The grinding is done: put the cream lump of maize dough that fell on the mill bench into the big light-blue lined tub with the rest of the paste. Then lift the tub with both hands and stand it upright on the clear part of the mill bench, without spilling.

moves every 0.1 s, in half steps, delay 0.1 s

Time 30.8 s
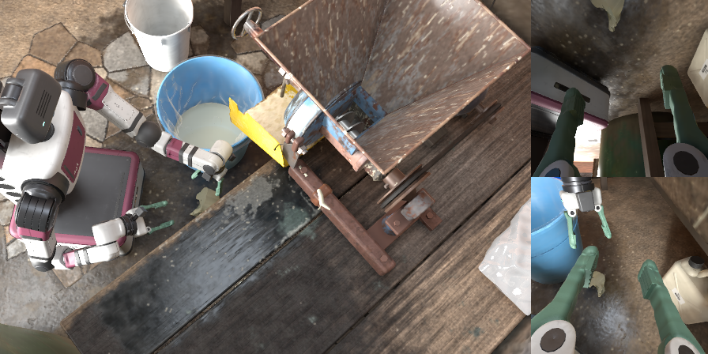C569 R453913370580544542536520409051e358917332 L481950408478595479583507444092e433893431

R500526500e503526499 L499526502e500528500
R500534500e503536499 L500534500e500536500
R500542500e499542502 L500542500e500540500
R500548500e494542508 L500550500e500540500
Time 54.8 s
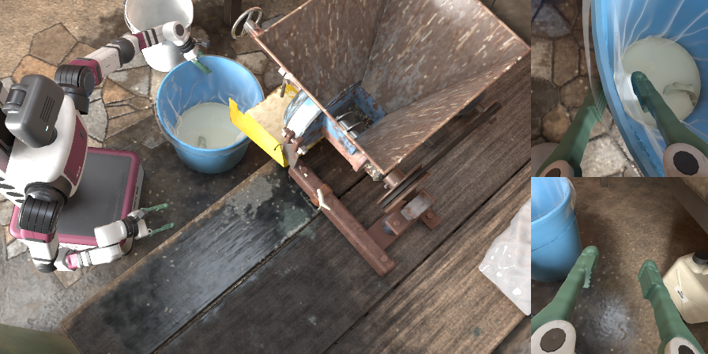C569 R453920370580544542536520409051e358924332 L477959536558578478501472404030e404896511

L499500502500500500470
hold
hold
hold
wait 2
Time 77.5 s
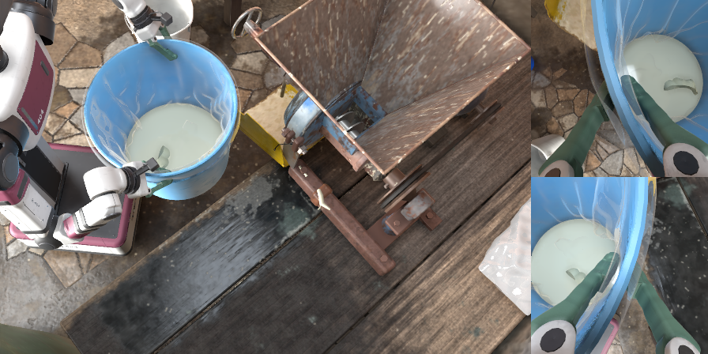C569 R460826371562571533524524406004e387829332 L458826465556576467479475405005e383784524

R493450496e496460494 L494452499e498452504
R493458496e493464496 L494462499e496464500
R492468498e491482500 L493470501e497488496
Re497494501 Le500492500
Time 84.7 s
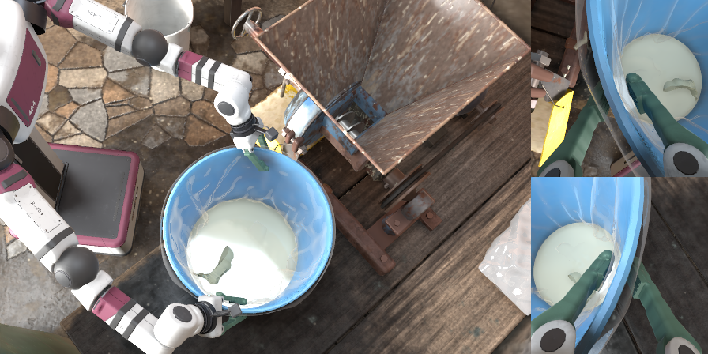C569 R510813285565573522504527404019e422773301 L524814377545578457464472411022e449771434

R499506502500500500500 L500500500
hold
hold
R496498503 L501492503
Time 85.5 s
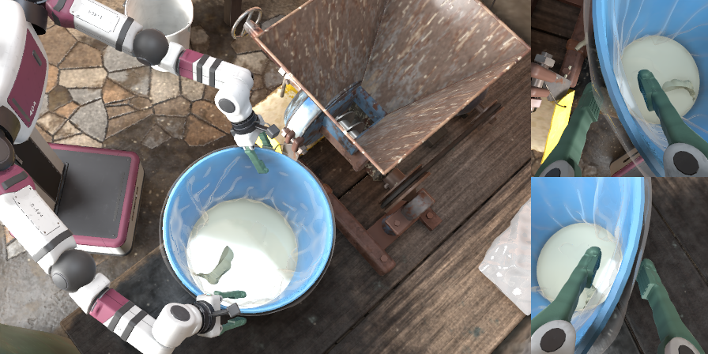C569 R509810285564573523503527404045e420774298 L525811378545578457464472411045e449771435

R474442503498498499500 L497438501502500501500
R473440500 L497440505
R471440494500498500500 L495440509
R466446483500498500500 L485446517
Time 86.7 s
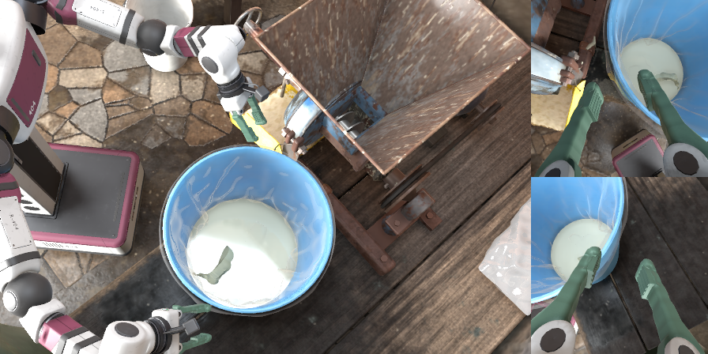C569 R490783274565573522505525403045e403764285 L516784387545579458465473411045e451772442

hold
R500500500
hold
hold
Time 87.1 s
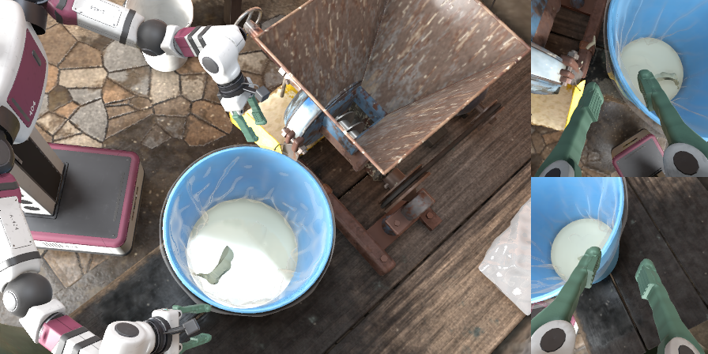C569 R490783274565573522505525403045e403764285 L516784387545579458465473411045e451772442

hold
hold
hold
hold
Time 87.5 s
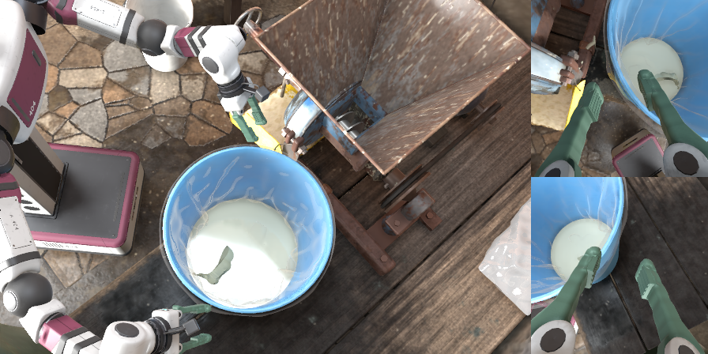C569 R490783274565573522505525403045e403764285 L516784387545579458465473411045e451772442

done
